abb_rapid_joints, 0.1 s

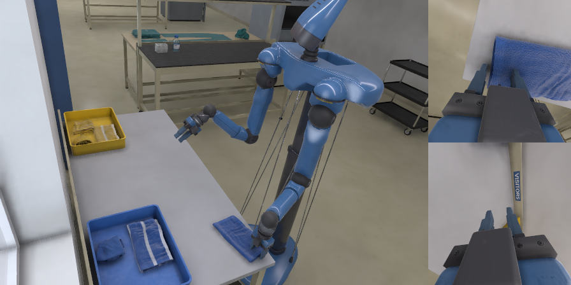R joints 12 -2 131 9 -80 -99, 540 -275 1128, 77 0 -64, 64 0 77, 31. L joints 27 -6 97 3 -91 -13, 365 347 839, 2 -6 -100, 24 -97 6, 54. Torso joints 797. Base. Camera 1098 1068 2045, -42 -73 -54, -89 44 11
T_ROB_R: MoveAbsJ [11.7,-1.6,131.3,9.2,-80.2,-99.3], vmax, fine, tool0;
T_ROB_R: g_MoveTo 31.0;
T_ROB_L: MoveAbsJ [27.1,-6.2,96.8,3.4,-91.1,-13.1], vmax, fine, tool0;
T_ROB_L: g_MoveTo 53.5;
Set_torso [796.5];
Set_base [0.0,0.0,0.0];

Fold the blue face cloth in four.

T_ROB_R: MoveAbsJ [11.7,-1.6,131.2,9.1,-80.3,-99.2], vmax, fine, tool0;
T_ROB_L: MoveAbsJ [26.8,-5.8,95.4,3.1,-90.5,-12.9], vmax, fine, tool0;
Set_base [0.1,0.1,0.0];
